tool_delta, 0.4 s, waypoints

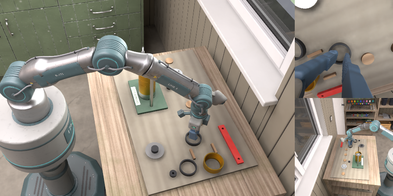R 210 1131 753, 2 100 3, 41 -3 91, 19. Base. Camera 1182, 0 77 64, 100 0 0

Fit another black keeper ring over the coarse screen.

R500501504 B500500500
